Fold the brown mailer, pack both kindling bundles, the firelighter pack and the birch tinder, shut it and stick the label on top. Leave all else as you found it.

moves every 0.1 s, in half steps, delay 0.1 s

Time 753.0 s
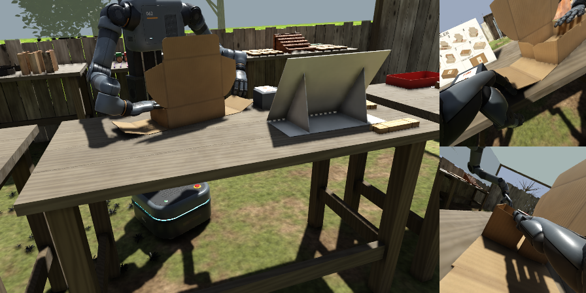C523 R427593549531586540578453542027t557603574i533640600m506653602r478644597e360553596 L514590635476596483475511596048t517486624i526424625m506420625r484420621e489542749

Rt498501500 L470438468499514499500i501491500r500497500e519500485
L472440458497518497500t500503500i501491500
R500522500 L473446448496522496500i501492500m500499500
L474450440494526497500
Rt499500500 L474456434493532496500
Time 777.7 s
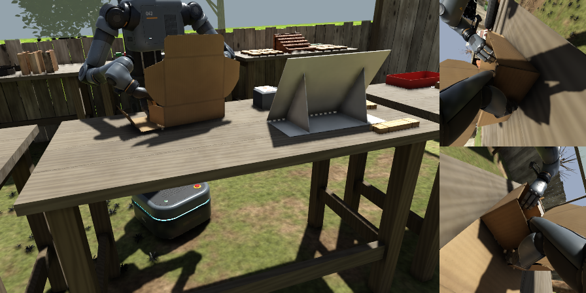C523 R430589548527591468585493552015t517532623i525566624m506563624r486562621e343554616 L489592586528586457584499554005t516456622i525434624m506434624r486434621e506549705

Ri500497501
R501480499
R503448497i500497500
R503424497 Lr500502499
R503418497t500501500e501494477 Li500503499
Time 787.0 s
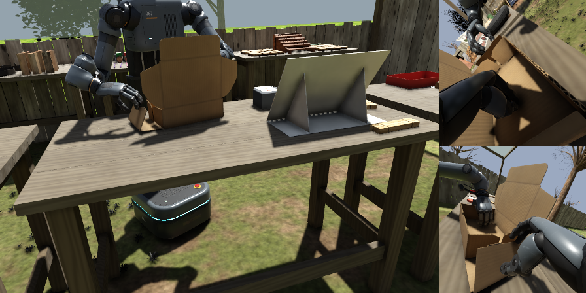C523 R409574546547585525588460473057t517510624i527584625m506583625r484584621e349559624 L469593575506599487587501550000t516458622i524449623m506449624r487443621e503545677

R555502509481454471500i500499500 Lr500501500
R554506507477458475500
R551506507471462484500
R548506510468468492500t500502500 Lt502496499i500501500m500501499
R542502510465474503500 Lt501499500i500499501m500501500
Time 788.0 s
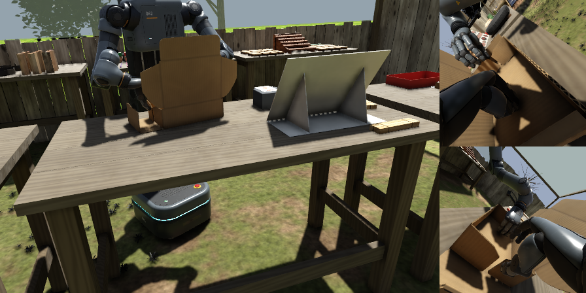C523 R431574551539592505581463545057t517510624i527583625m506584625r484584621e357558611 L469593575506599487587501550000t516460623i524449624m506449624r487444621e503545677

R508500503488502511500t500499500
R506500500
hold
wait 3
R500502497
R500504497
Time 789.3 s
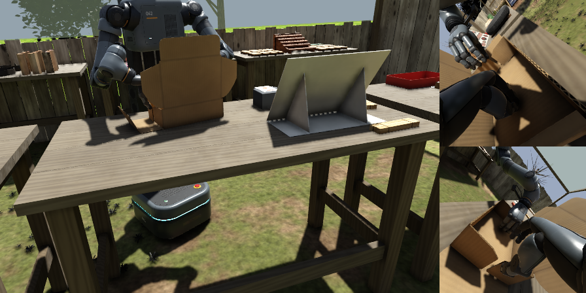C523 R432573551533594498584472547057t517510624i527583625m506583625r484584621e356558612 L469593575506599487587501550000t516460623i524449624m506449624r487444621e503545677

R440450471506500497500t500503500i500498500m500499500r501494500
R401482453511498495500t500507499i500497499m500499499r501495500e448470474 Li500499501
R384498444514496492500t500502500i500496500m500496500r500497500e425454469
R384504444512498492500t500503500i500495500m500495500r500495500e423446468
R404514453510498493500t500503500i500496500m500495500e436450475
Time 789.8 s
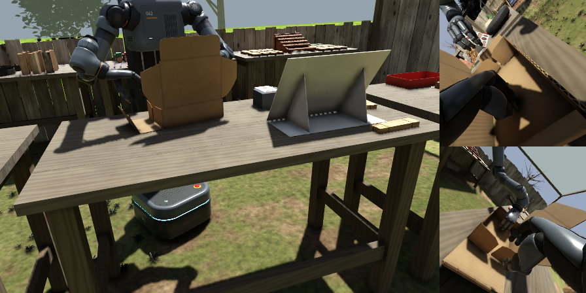C523 R410564542538593505582464546039t517519623i526574624m506575625r485573621e345552605 L469593575506599487587501550000t516460622i524449623m506449624r487444621e503545677

R432526468509498495500t500504500i500497500m500496500e461464482
R471544486t500502500i500499500m500499500
R504560502t500506499i500496500m500498500
R524564511t500499500i500501500m500499500
R524556511t500504500i500498500m500498500r500495500
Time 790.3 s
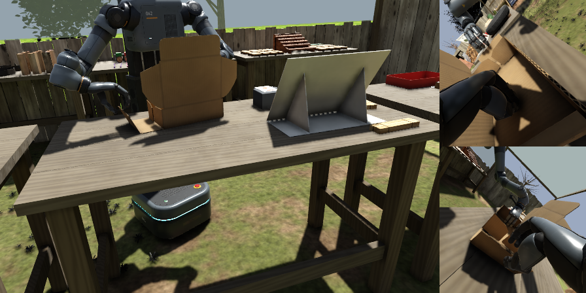C523 R399575537541591510580459544029t517524623i526569624m506571624r485571621e337545602 L469593575506599487587501550000t516460622i524449623m506450624r487444621e503545677

R515536508t500500501m500498500r500498500
Rt500504500i500496500m500495500r500496500
Rt500504500i500496500m500495500r500496500
Rt500505500i500496500m500495500r500496500
Ri500496500m500495500r500496500
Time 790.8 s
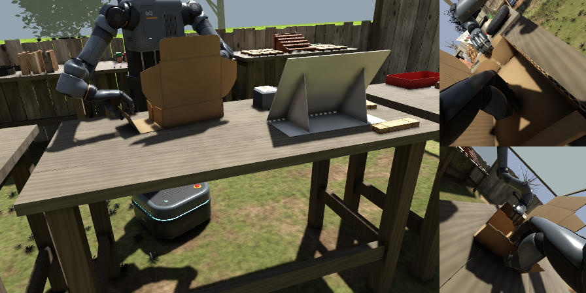C523 R401581539541591510580459545021t517528623i525566624m506565625r486565621e339548604 L469593575506599487587501550000t516460622i524449624m506450624r487444621e503545677

Rt500504500i500496500m500495500r500496500
Rt500504500i500496500m500495500r500496500
Rt500504500i500496500m500495500r500495500
Rt500504500i500496500m500495500r500495500
Rt500504500i500495500m500495500r500495500
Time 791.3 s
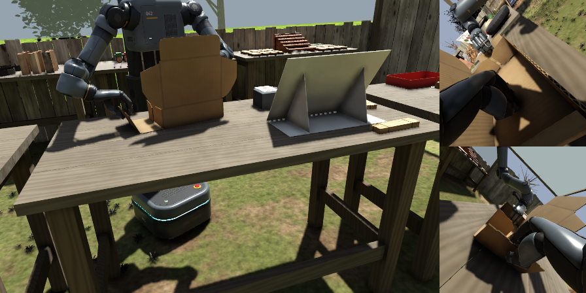C523 R401581539540591510580460545009t517534624i525560625m506558625r486559621e339548604 L469593575506599487587501550000t516460622i524449624m506450624r487444621e503545677

Rt500504500i500495500m500495500r500495500
Rt500505500i500495500m500496500r500495500
Rt499500500i500495500m500499500
Rt500505498i500498499m500498499r500497500 Li500499501
Rt501510496i500497498m500497498r500498499
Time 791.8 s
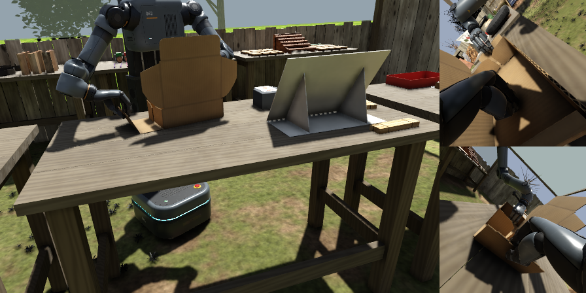C523 R401581539540591510580460545001t517536624i524553625m506553625r487553621e339548604 L469593575506599487587501550000t516460622i524449624m506450624r487444621e503545677

R503500497t502515495i500496498m500496498r500498499
R504496499i500496498
R506490500498502504500i500495498m500496498
R510482502494502511500
R517474506491500520500
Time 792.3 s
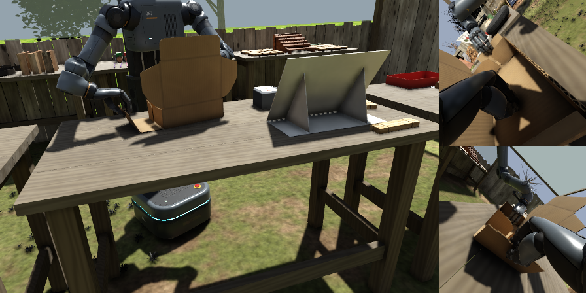C523 R402579539538592509581462545000t517538623i524553624m506553625r487553621e339547604 L469593575506599487587501550000t516460622i524450624m506450624r487444621e503545677

R525468509488500525500
R531466512485500531500
R535464517482500533500
R539464518481500535500
R543466520479500536500
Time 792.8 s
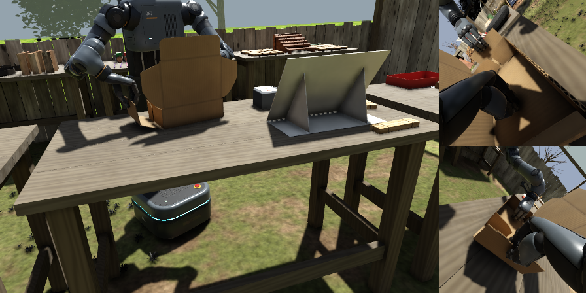C523 R408571542512599495587492548000t517538623i524553624m506553625r487553621e335544602 L469593575506599487587501550000t516460622i524450624m506450624r487444621e503545677

R545470521481500535500
R547474521482500533500
R549478523483500532500
R549480523485500525500
R549482523487500521500
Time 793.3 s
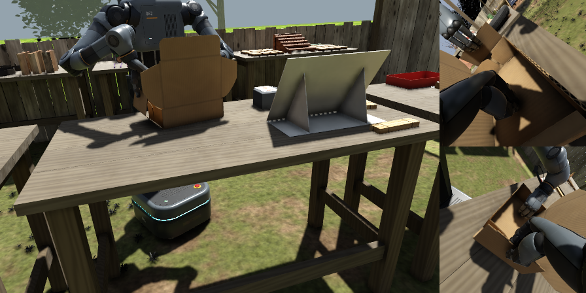C523 R419564548481595477584528547000t517538623i524553624m506553625r487553621e337537591 L469593575506599487587501550000t516460622i524450624m506450624r487444621e503545677

R545486521491500517500
R545488521493502513500
R542492518497502508500r500496498
R536494515498500504500
R525498509
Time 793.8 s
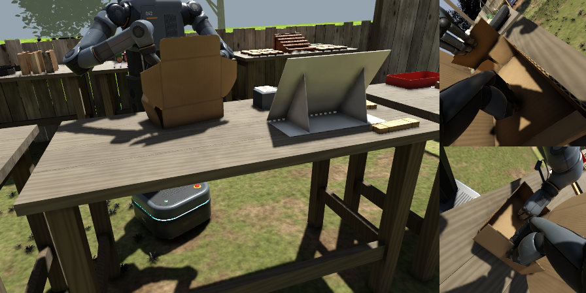C523 R429560554469590471580542544000t517538623i524553624m506553625r487553621e347535582 L469593575506599487587501550000t516460622i524450624m506450624r487444621e503545677

R514500503t501509497i500497499m500496498r500497499e503492492
Rt500503499i500499499m500499499r500499500
R504500499t500499500i500501500m500501500r500501500
Rt500499500i500501500m500501500r500501500
Rt500499500i500502500m500502500r500502500 Li500498501
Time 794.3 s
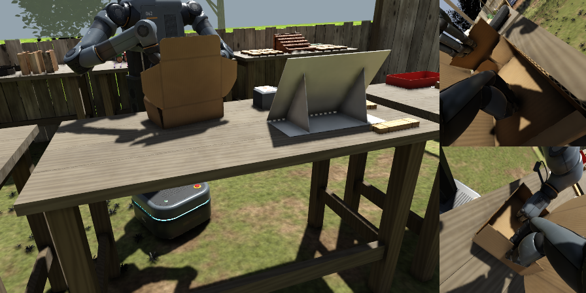C523 R431560555469590470579542544001t517536624i524554624m506554625r487554622e349534580 L469593575506599487587501550000t516460622i524450624m506450624r487444621e503545677

Rt500498500i500503500m500503500r500502500
Rt500495500i501506501m500507500r500504500
Rt500493500i501507501m500508500r499507499 Li500498500
Rr499507499
Rt500499500
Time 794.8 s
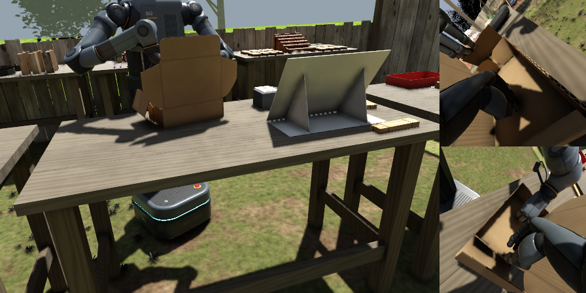C523 R432560555469590470580542544015t517530624i525561625m506562625r486560621e349534580 L469593575506599487587501550000t516460622i524450624m506450624r487444621e503545677

R497498497501500499500t500500499i500503500m500502500r500503500 L507520504i500498501
R482482487506500489500t500500499i500503500m500502500r500502500
R463466475513504476500t500499500r500502500
R442464464519516468500t500493501i501507500m500507500r499507500
R429470457520530462500t500488501i501512500m500512500r499510500
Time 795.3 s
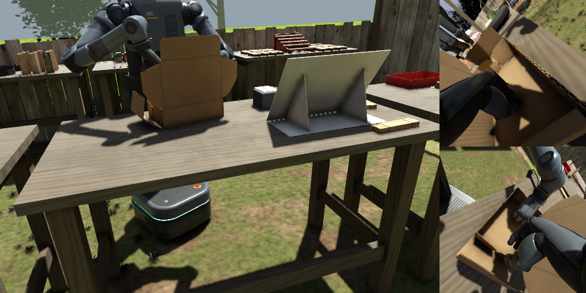C523 R426555552480595477585529544020t517528623i525565625m506565625r486565621e344534583 L469593575506599487587501550000t516460622i524449624m506450624r487444621e503545677

R424478454520540462500t500484500i502516500m500516500r499514500e457532574
R426486454518544467500t500487500i501513500m500513500r499512500
R433490458518542472500r499509500
R447494467515532478500
R470498479507518487500
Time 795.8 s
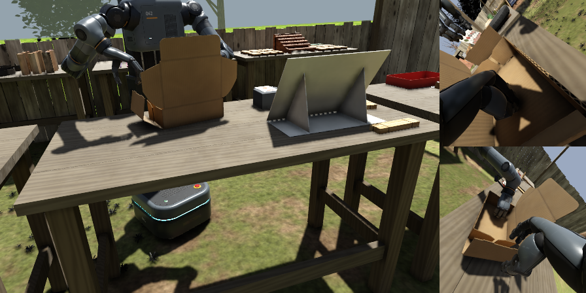C523 R407550542508600496599493512056t517511624i527583625m506583625r484583621e333541601 L469593575506599487587501550000t516460622i524450624m506450624r487444621e503545677

hold
hold
hold
hold
hold
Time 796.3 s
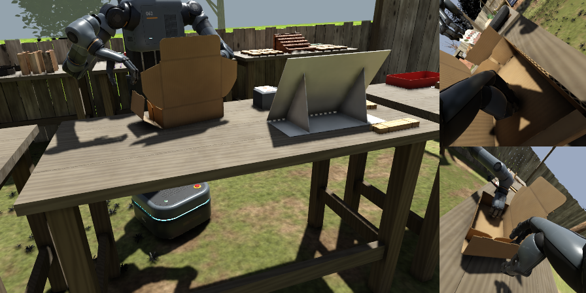C523 R405550541511599498599489507057t517510624i527583625m506584625r484584621e332543604 L469593575506599487587501550000t516460622i524450624m506450624r487444621e503545677

R503500497
R506500497
hold
R503500497500502500500
hold
R501502499
